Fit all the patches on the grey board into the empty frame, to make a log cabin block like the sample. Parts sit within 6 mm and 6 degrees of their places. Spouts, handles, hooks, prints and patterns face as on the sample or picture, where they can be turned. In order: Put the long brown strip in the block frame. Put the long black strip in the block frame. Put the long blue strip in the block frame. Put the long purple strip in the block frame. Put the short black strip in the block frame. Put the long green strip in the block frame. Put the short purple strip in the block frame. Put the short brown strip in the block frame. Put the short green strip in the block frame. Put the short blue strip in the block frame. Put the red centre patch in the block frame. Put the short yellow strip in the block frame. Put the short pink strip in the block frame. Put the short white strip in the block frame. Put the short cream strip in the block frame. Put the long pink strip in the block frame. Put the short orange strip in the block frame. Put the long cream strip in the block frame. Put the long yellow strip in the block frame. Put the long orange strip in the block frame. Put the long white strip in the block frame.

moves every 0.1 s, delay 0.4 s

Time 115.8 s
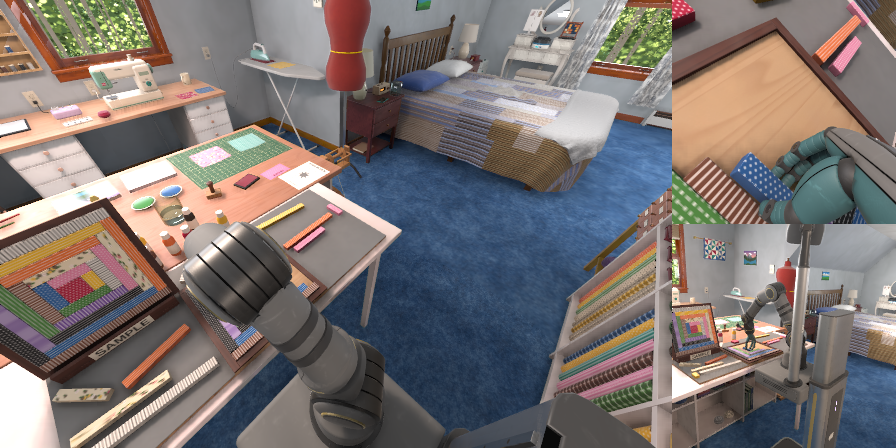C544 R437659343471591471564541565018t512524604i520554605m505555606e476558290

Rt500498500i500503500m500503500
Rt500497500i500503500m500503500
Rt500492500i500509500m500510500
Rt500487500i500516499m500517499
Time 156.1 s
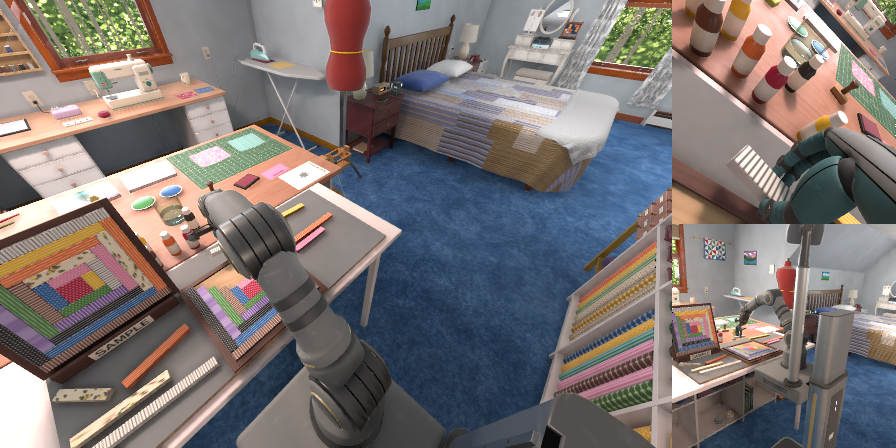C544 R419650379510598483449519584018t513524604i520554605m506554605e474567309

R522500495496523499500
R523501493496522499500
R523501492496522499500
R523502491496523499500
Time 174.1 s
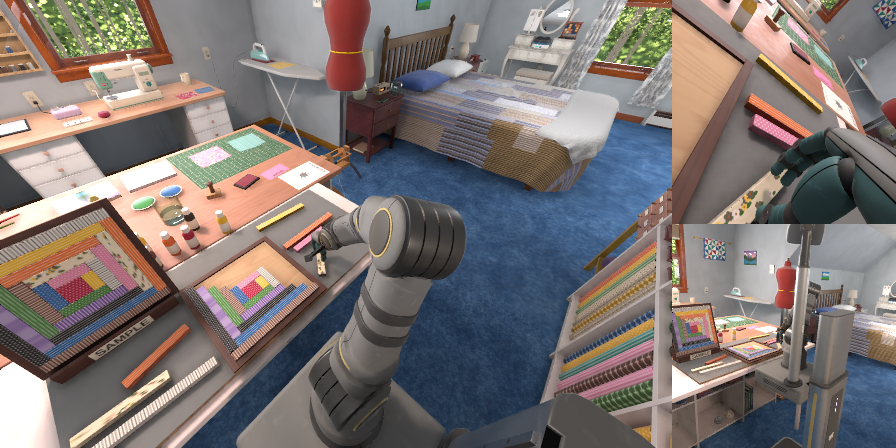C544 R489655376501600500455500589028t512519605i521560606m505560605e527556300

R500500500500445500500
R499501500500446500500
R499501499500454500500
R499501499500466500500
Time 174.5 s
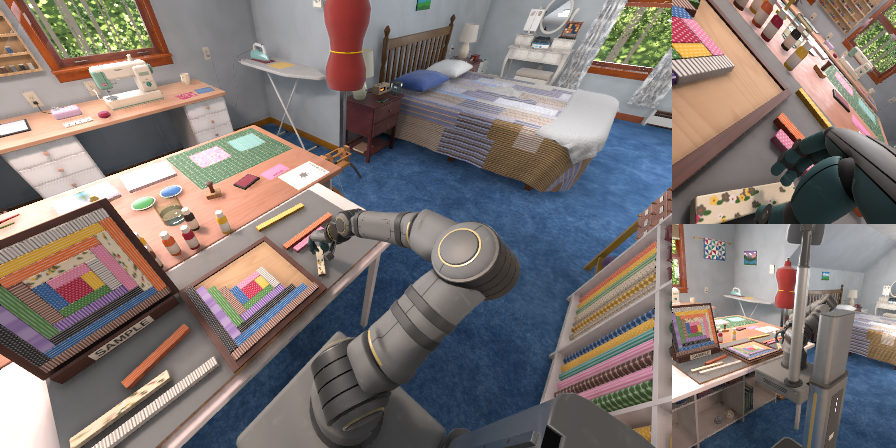C544 R489655376500600500414500551028t512519605i521560606m505560605e554578306

R499501499500481500500
hold
hold
hold
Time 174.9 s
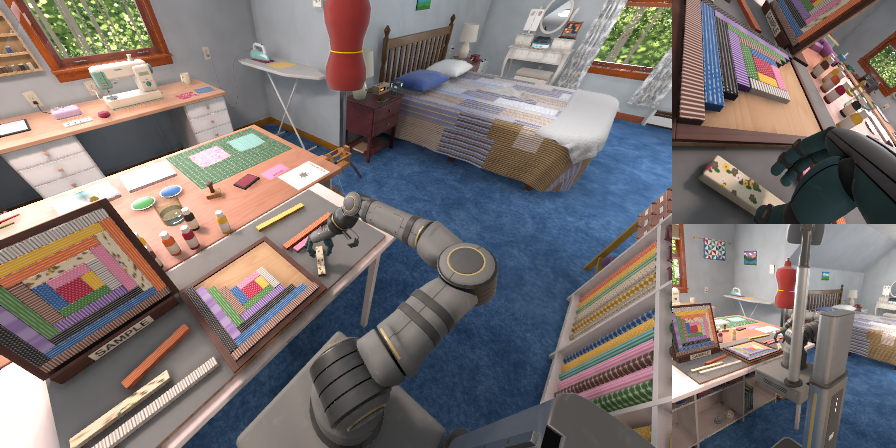C544 R489655376500600500400500495028t512519605i521560606m505560605e558595315

hold
R499501501
R499506501500499499500
R498513501
R498516501
R498515501499499500500
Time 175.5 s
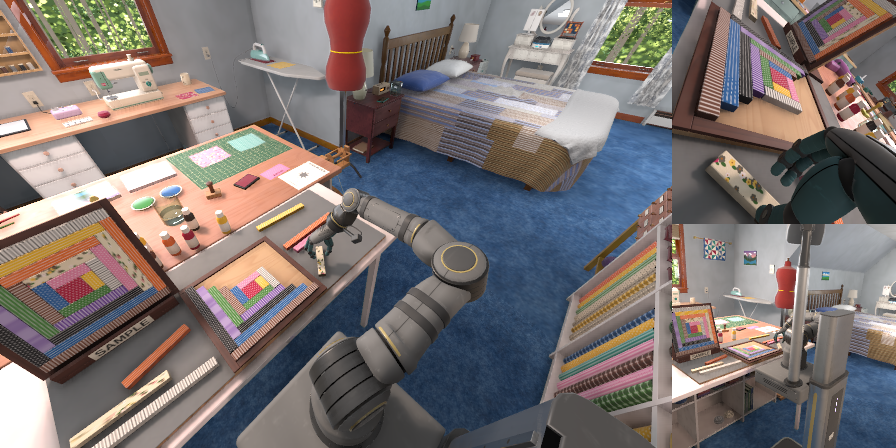C544 R489655376500600500401500488028t512519605i521560606m505560605e557596317

R499511500
R500507500
R500504500
hold
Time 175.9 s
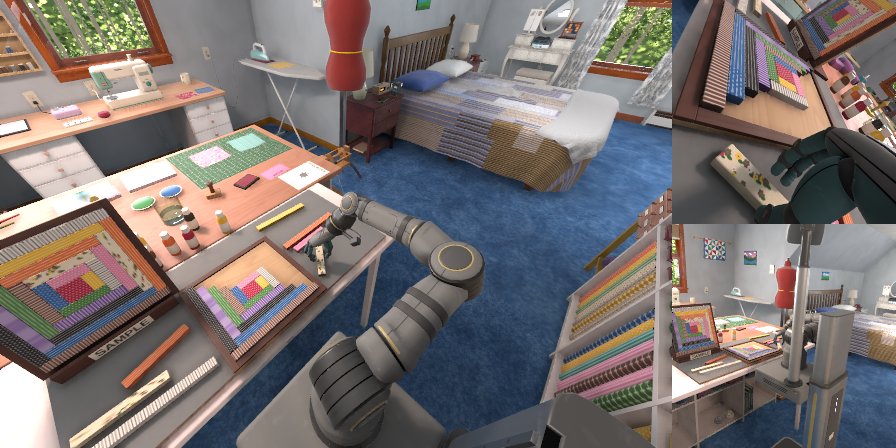C544 R489660376500600500401500487028t512519605i521560606m505560605e556598319

hold
hold
Rt500504500i499496500m500497500
R499501500t500506500i499494500m500495500
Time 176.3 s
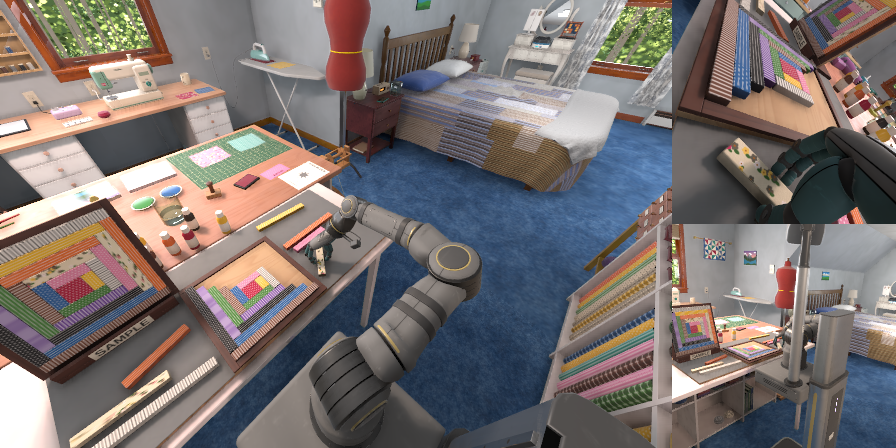C544 R489662376500600500401500486028t512519605i521560606m505560605e556599319

Rt500506500i500493500m500495500
Rt500501500i500498500m500499500
Rt501505499i500497499m500499499
R500498501t501509497i499496498m500497498
R500489500t501512497i499494498m500495498
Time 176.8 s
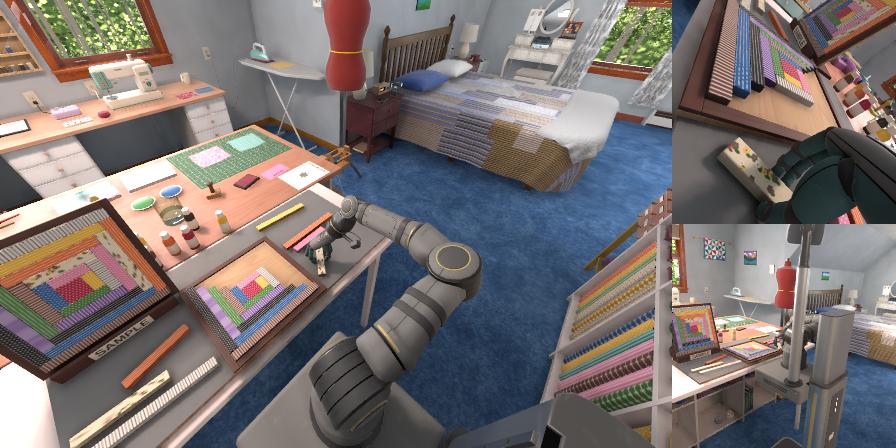C544 R489662376500600500401500486020t512523605i520555606m505555606e556599319

R498478500500501500500t501510497e501493496
R493472499501504498500t501510497
R486472498501508496500
R475480495500513494500
R465488492500517493500
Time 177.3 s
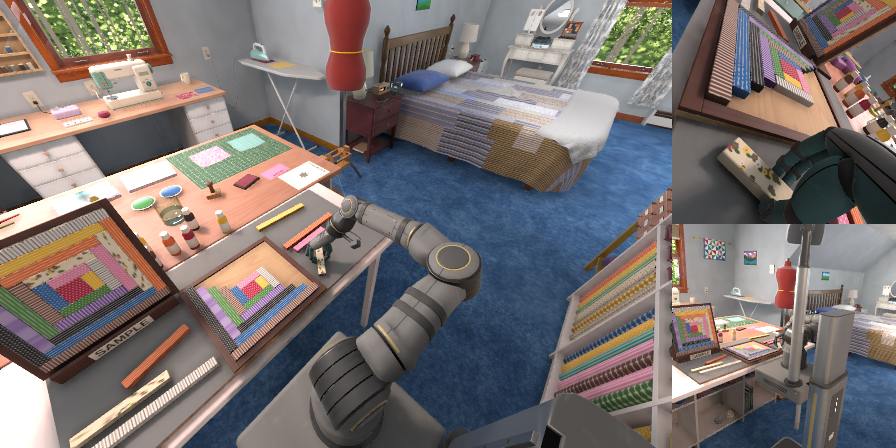C544 R489660376500600499401500486018t513524604i520555605m505555605e556598318

R456494490500519492500
R451495489499519491500
R449497489499520491500
R449498490498520492500
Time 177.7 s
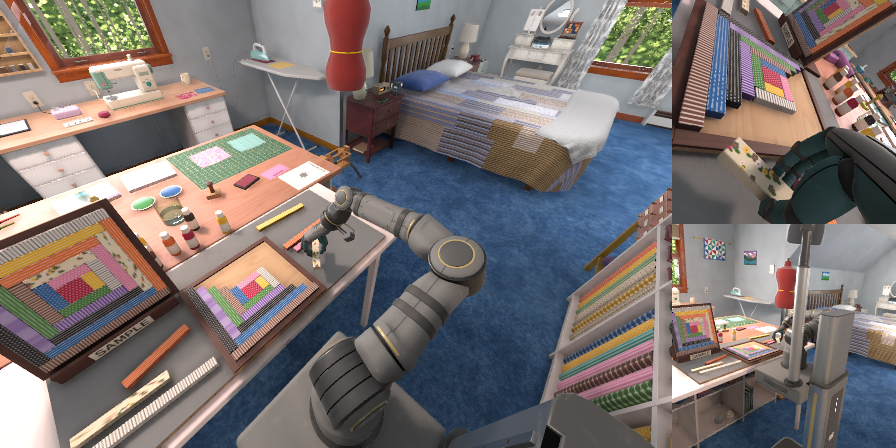C544 R483652375506600500400506498018t513524604i520555605m506555605e552588318

R450500490498520492500e449473508
R450500490497520492500e447480508
R449501490497520492500
R450502490496520492500
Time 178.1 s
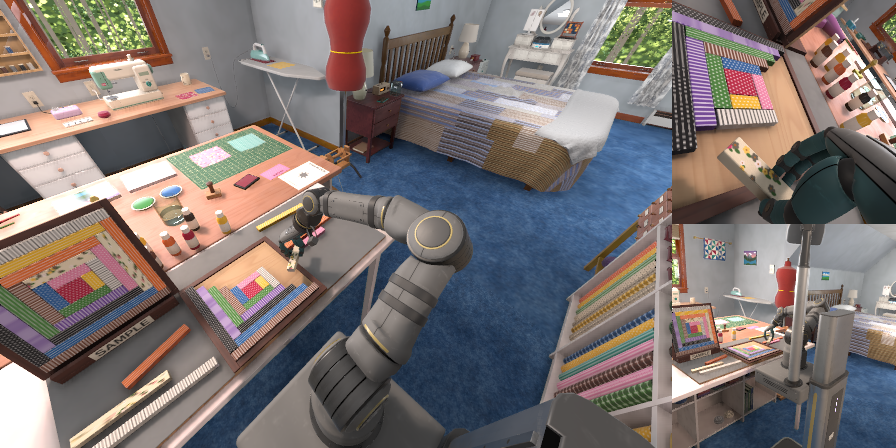C544 R466650371517598496404517522018t513524604i520555605m506555605e537574320

R453504491496519493500
R458505492495519493500
R467507493496516494500
R477507495497513495500
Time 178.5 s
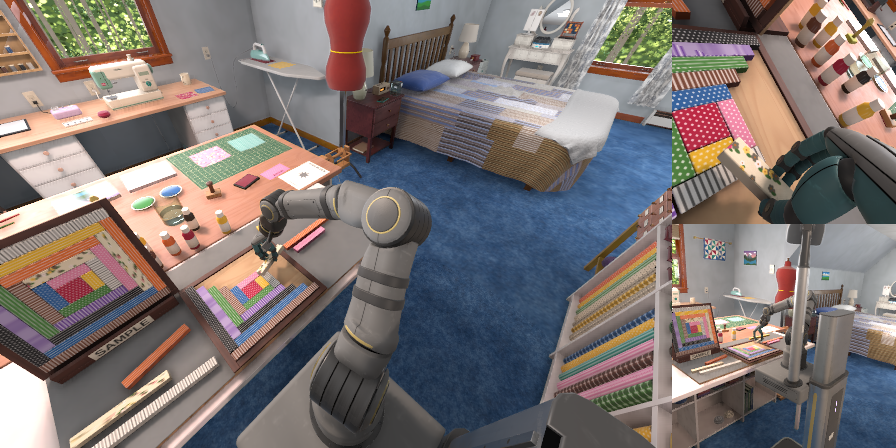C544 R448650367525596487415528544018t513524604i520555605m506555605e518568323

R488506497498508497500
hold
hold
hold
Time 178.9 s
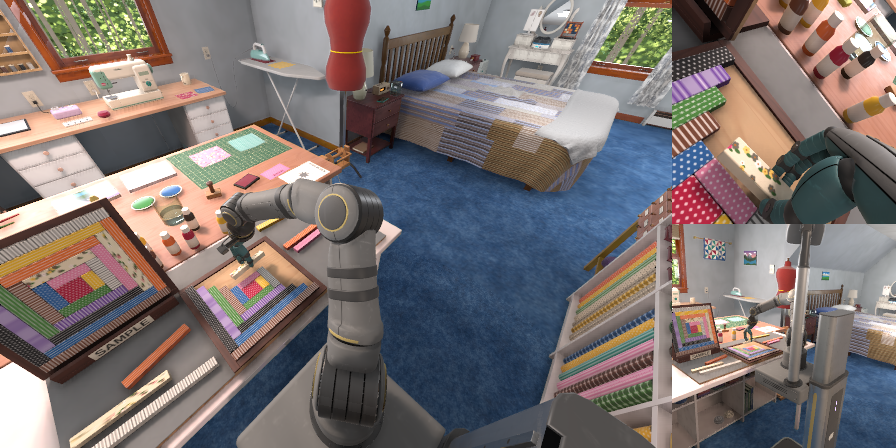C544 R434652363529592475429538559018t513524604i520555605m506555605e503569326

R502508501500500501500
R503516501
R504517499
R503511496
